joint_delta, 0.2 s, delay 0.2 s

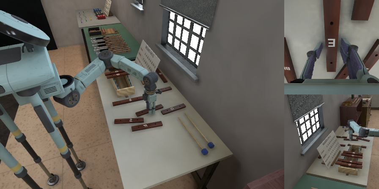R joints -31 105 92 103 76 85 -67, 689 -181 20, 0 0 -100, -8 -100 0, 50. Torso joints 541. Base. Camera 243 -872 819, 38 68 -63, 87 -50 -1

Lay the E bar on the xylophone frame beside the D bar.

R500500500500500500500450
